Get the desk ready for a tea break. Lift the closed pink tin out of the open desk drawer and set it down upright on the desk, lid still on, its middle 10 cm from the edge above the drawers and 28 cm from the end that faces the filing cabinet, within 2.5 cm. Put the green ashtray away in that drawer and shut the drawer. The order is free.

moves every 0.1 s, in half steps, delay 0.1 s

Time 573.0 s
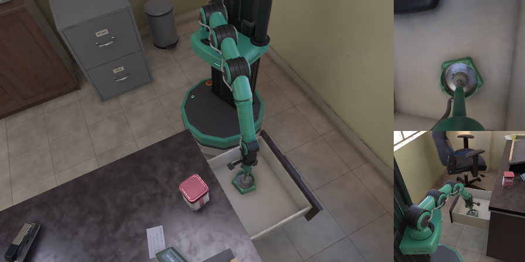C557 R537815369498597478451518585040e525688435

R506410506489500499500
R511396507485500500500
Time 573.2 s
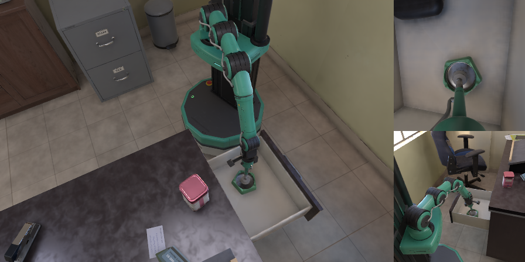C557 R538805369498596473451522584040e526674436

R515394514484500501500
R520396517484500501500
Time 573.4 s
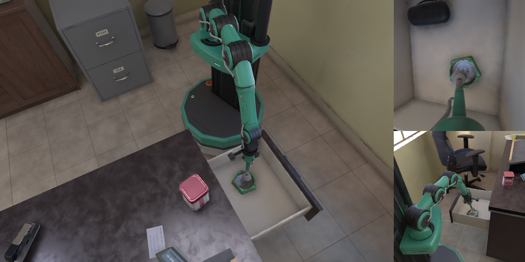C557 R539794370498595468451527583040e527662439

R523406520483500499500
R530416524481500500500
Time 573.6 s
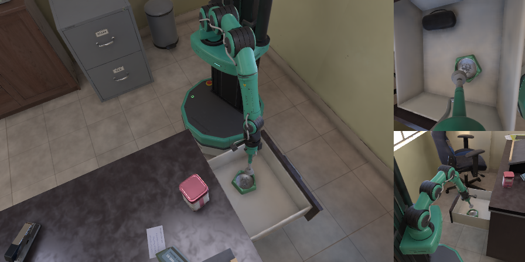C557 R541785372498593463450531581040e528657442

R539428530481500500500
R549442535483500499500e521466561
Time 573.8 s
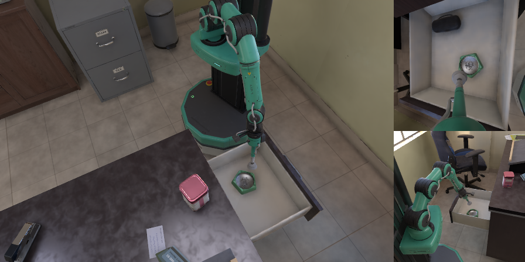C557 R545774375499589455450539578040e529648452

R566456544483500499500
R581472552484500501500
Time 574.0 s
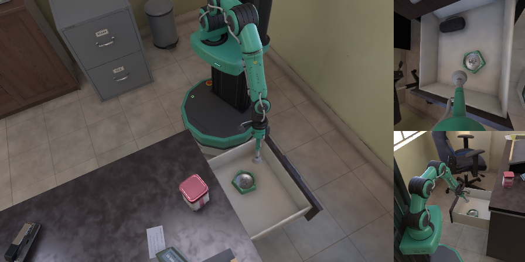C557 R551768379499586449450544575040e532645459

R589484556484500501500
R589494558483500499500
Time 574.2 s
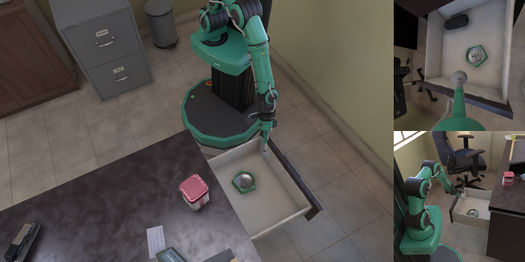C557 R561766385499582443450549572040e537646466

R591500558483500499500
R588508554483500499500
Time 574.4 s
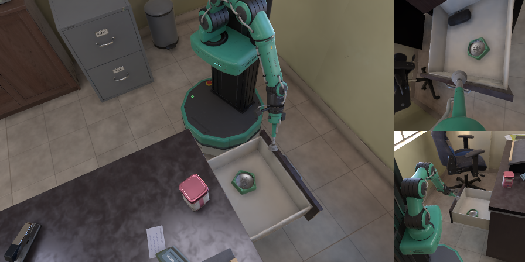C557 R571765391499578438450553568040e542648472

R578530549483500499500
R562556539480498498500
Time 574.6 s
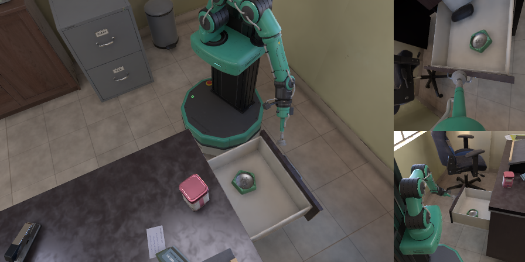C557 R581767397499574433450558565040e548653475

R529580520480498498500
R494586502485500498500
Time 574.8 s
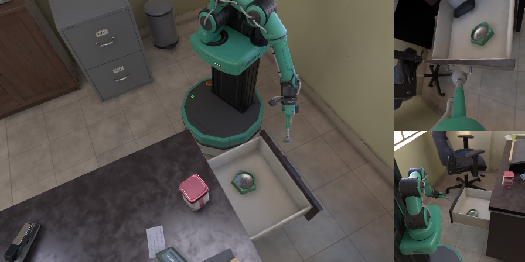C557 R586772400499570429450561561040e551658477

R467566487491498499500
R453536477496498499500
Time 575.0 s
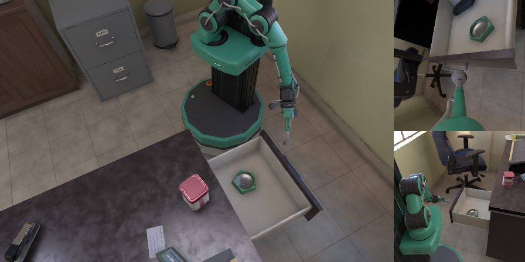C557 R586784400499566424450565557040e552671476

R449516476
R447506477501502502500
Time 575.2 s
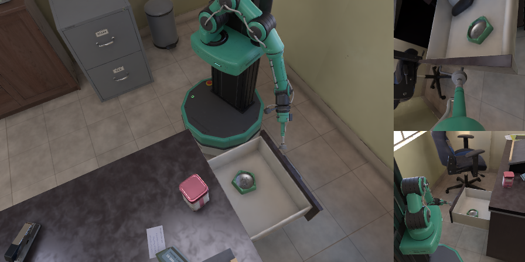C557 R580787397500565424450566556040e550673474

R428502472503506510500
R413500462507508515500
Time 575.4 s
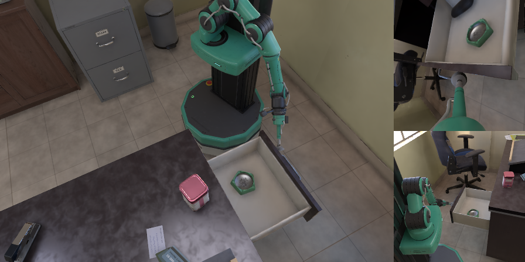C557 R575787395498565424449565557040e547672472

R402498455508510519500
R397496450507510523500
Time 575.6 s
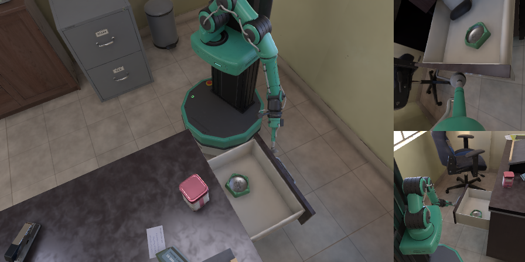C557 R566787391492567426447560560040e544671468

R395498451507510523500
R393498451507512523500
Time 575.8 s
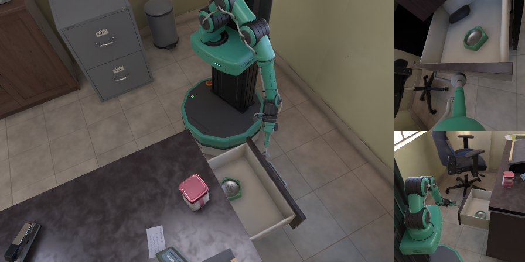C557 R555787386484568428444554563040e542671464

R395498453507512523500
R395498453507510523500
